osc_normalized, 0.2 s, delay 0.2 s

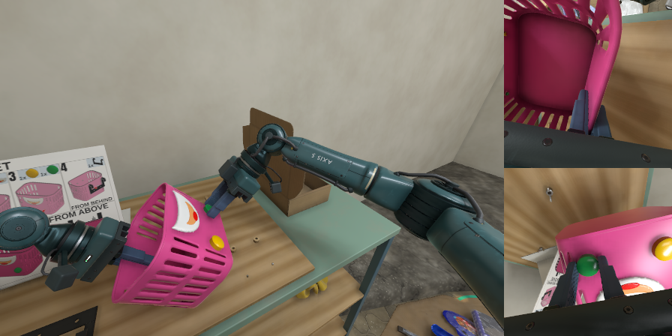R 503 31 193, -14 70 -71, -98 -18 1, 28. L 426 166 123, 13 -70 -71, -14 69 -71, 2. Base. Camera 120 -12 502, 87 -12 -48, -13 -99 0

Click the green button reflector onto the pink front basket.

[-0.002, 0.014, -0.015, 0.003, 0.005, 0.002, 0.98, 0.004, -0.024, 0.027, -0.029, -0.034, -0.024, 1.00, 0.000, 0.000, 0.000]
